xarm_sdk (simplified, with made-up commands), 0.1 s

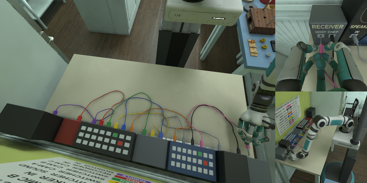R 627 383 62, 82 0 -57, -46 -59 -67, 23, tips 0 -28 146, 27 -9 147, 6 7 144, 12 -17 93, -8 -3 144. Base. Camera 762 -85 735, -39 -15 -91, -21 97 -7
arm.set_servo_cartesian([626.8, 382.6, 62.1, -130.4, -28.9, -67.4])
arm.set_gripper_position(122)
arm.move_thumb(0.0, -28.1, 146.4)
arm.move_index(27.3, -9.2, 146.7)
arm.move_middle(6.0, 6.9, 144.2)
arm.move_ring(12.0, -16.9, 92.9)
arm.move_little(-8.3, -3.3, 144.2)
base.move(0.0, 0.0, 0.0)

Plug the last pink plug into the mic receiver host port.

arm.set_servo_cartesian([634.7, 383.5, 59.7, -129.3, -29.4, -68.5])
arm.set_gripper_position(43)
arm.move_thumb(0.0, -28.0, 146.8)
arm.move_index(27.4, -9.1, 145.9)
arm.move_middle(-1.6, 0.4, 138.0)
arm.move_ring(11.9, -16.8, 92.9)
arm.move_little(-0.4, 2.2, 138.4)
base.move(-0.1, 0.0, 0.0)
